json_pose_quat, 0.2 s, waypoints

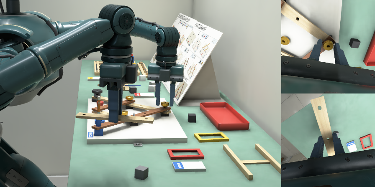R 307 -411 139, -1 -1 -100, 25 97 -1, 24. L 487 33 46, 0 0 -100, 97 -24 0, 32. Base. Camera 260 -1401 442, 10 96 -25, 100 -10 2
{"right": {"position": [0.307, -0.411, 0.139], "rotation": [0.003, -0.128, -0.992, 0.005], "gripper": 0.024}, "left": {"position": [0.487, 0.033, 0.046], "rotation": [0.001, 0.787, 0.617, 0.000], "gripper": 0.032}, "base": [0.000, 0.000, 0.000]}

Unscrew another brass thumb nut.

{"right": {"gripper": 0.019}, "left": {"rotation": [0.001, 0.918, 0.397, -0.001]}}
